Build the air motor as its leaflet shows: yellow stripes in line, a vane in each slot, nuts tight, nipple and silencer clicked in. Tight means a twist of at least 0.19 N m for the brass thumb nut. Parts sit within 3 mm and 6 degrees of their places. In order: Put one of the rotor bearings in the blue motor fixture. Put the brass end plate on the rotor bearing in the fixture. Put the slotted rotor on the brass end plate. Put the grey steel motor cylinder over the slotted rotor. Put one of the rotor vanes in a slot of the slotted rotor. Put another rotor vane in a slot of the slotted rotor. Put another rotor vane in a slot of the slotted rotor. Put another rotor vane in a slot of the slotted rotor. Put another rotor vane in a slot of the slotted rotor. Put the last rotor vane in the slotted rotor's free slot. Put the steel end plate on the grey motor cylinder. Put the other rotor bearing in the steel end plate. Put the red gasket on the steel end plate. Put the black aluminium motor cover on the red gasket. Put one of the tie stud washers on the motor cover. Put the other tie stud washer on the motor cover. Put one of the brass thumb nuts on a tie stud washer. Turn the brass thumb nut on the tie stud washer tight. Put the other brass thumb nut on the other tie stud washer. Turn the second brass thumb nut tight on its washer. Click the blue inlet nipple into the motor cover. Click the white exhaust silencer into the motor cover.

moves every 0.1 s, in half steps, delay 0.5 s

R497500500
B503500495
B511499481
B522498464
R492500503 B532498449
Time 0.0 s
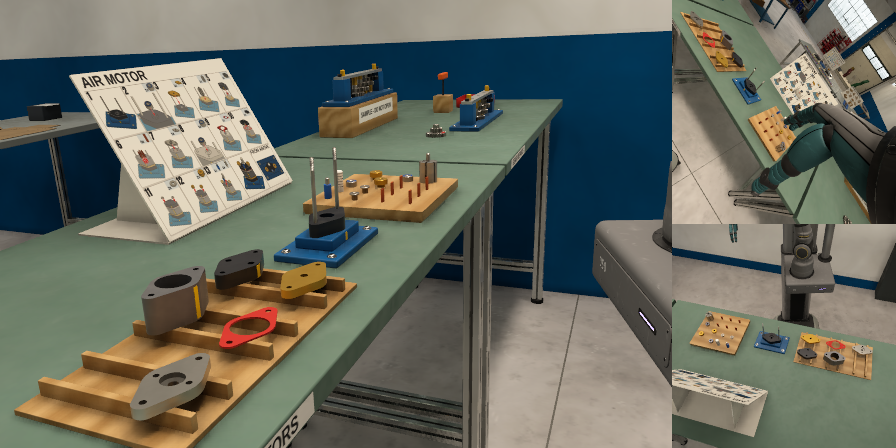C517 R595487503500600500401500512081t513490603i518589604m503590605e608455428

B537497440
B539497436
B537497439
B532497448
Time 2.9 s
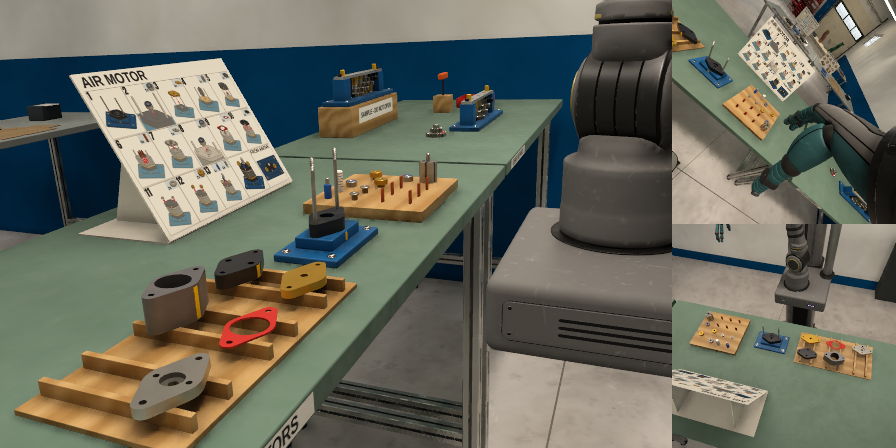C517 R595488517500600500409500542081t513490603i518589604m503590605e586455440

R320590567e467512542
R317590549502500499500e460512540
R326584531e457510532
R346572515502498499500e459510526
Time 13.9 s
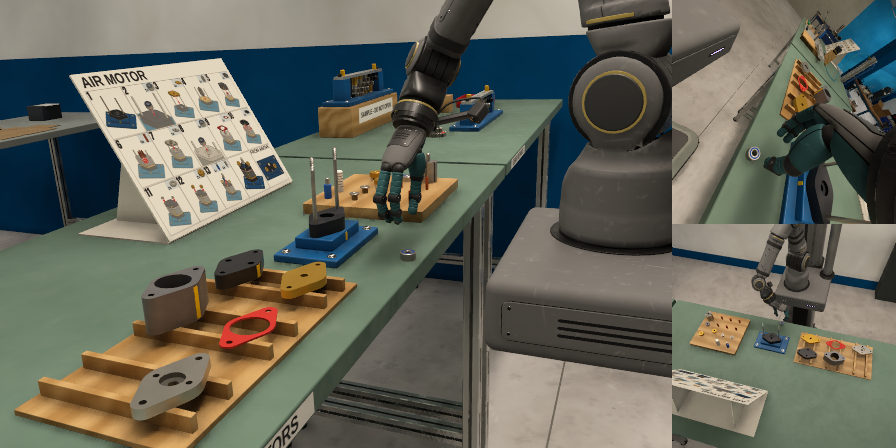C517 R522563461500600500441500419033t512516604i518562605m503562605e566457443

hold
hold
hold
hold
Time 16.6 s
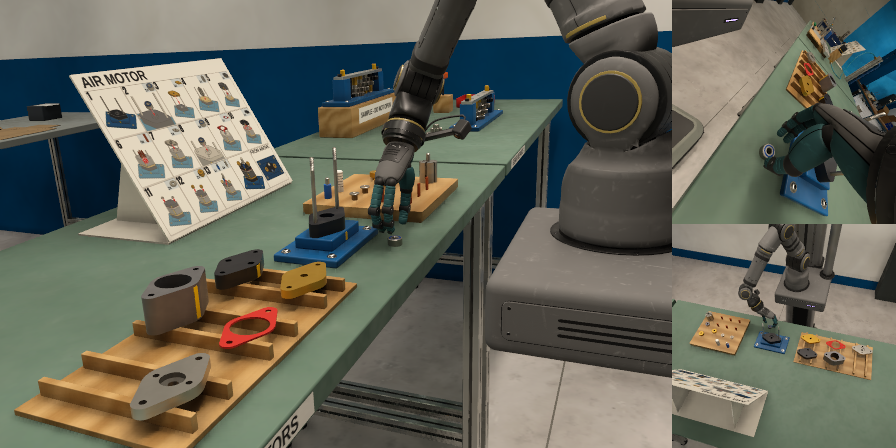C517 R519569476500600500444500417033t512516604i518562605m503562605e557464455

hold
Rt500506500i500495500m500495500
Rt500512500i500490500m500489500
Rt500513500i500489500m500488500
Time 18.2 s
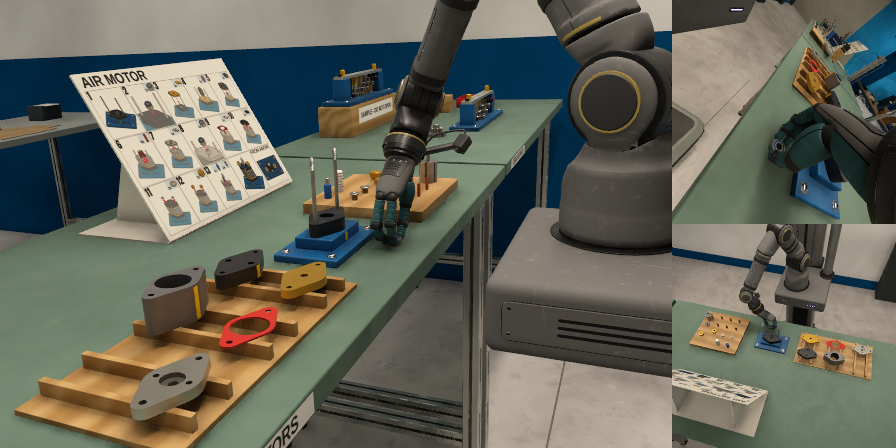C517 R519572476500600500444500417015t513526604i518554605m503554605e556465456

R481372502500532500500
R471352502500544500500
R466346501498554501500
R458366501498566501500t500508498i500493498
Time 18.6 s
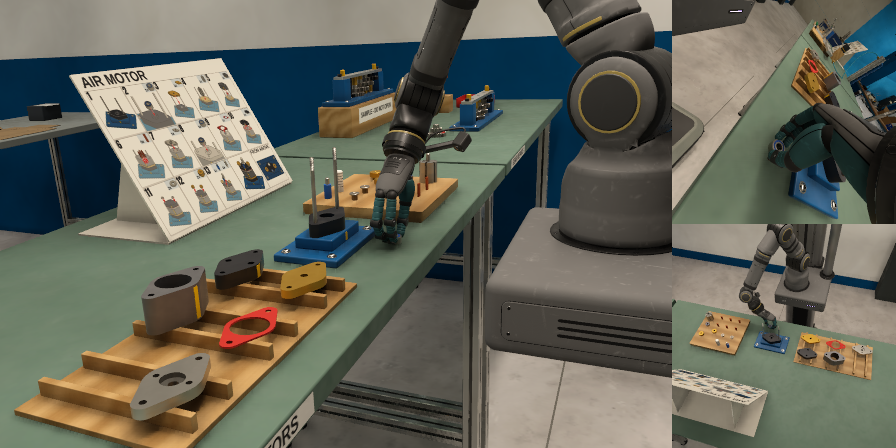C517 R519569477500600500443500418015t513526604i517554605m503554605e557464454

R450394503498580501500
R444430502498590501500
R440456503498594501500
R440478503498596501500
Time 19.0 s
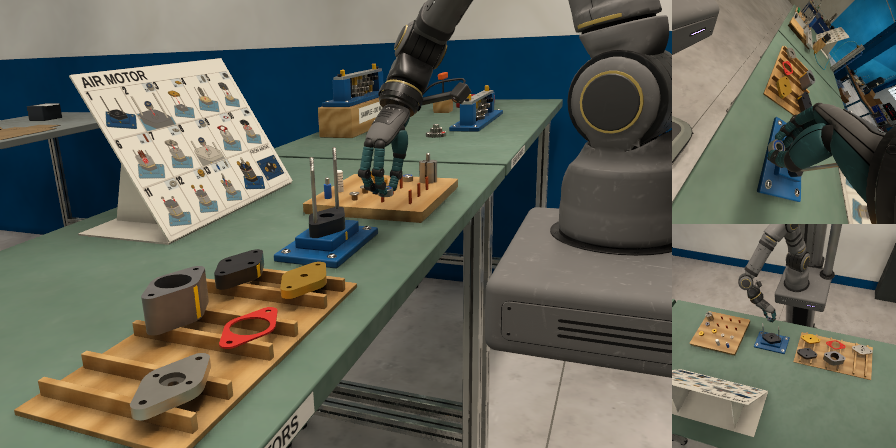C517 R515547477500600501427501431015t513526604i517554605m503554605e569457443

R440492503500596500500
R442510503500594500500
R442526503501590502500
R454552502501568504500
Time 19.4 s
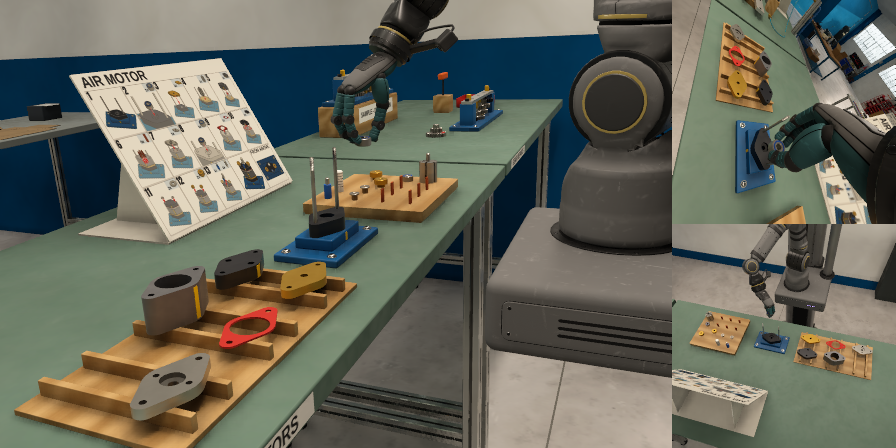C517 R506532477501600500402501478015t512526604i518553605m503554605e578454433

R470578500501542504500
R484596499
R494606499
R498598501
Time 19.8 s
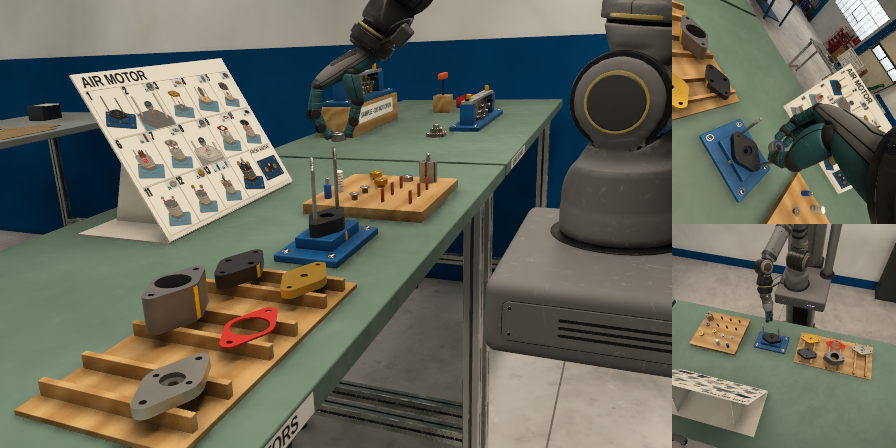C517 R498533477502600500403502524015t512526604i518553605m503554605e579454430

R501586502
R502558503
R502532503
hold
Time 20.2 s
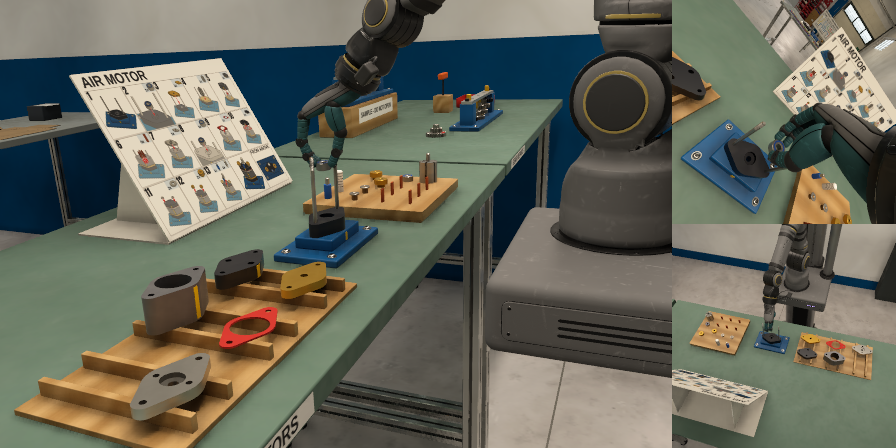C517 R494549477500600500409500541015t512526604i518553605m503554605e573455435

hold
R500500500
hold
hold
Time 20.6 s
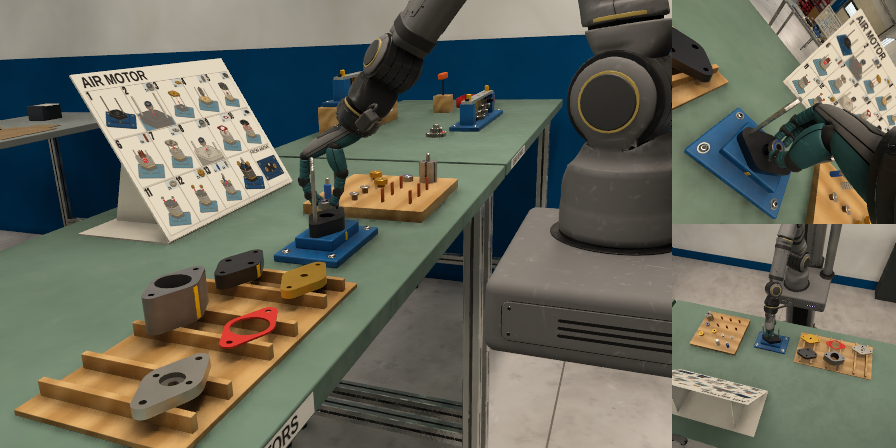C517 R494558477500600500409500541015t512526604i518553605m503554605e567456441

hold
hold
hold
R502504499497500502500
R502504499495500506500
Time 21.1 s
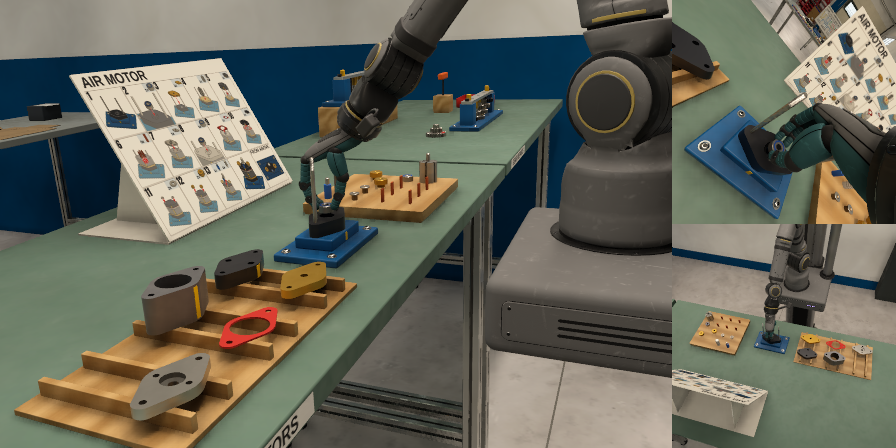C517 R494558477500600500409500541015t512526604i518553605m503554605e567457441

R503506500
R501504502496500505500
hold
R498504501
R498506501
hold
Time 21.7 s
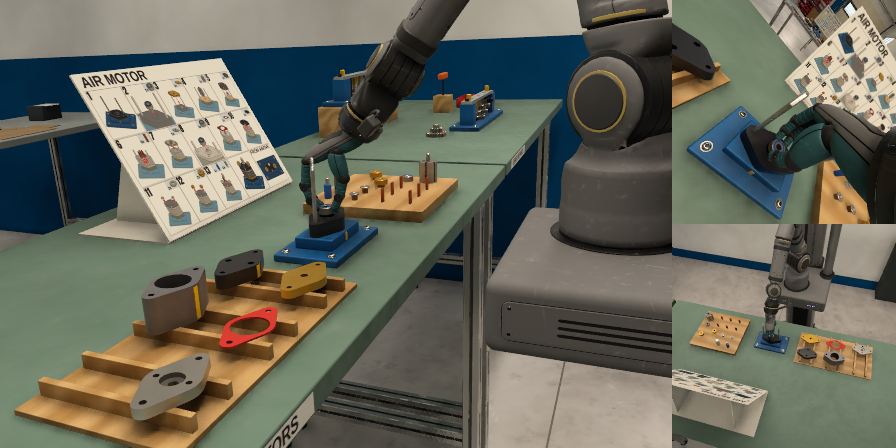C517 R494559477498600498409499541015t512526604i518553605m503554605e569457444

hold
R501502502
hold
hold
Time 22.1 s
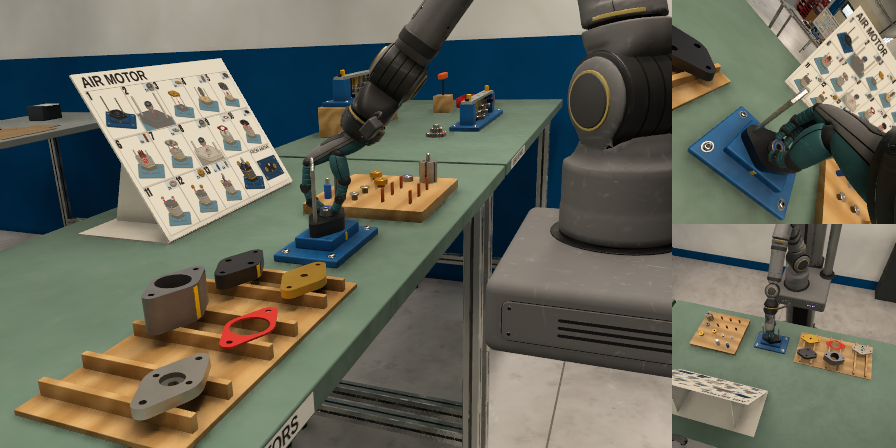C517 R494560477497600497409499541015t512526604i518553605m503554605e570457446

hold
R498500501
hold
hold
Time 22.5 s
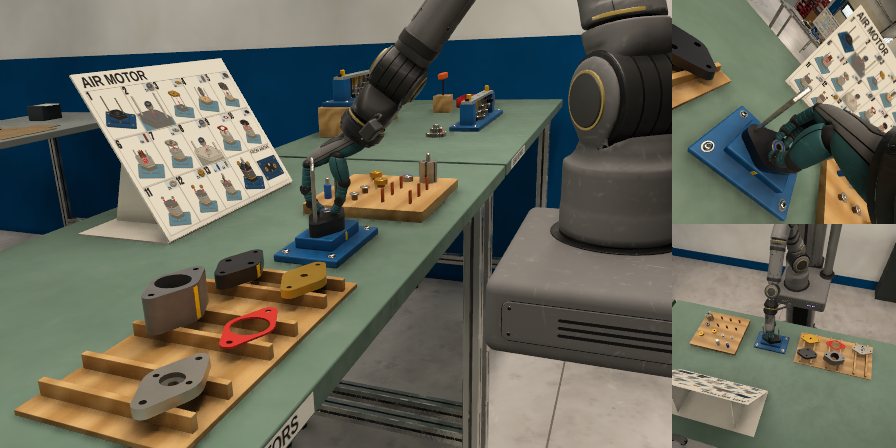C517 R494560477497600497409499541015t512526604i518553605m503554605e570458448

hold
hold
Rt500504499i500497499m500499500
Rt501500500i500499500m500499500
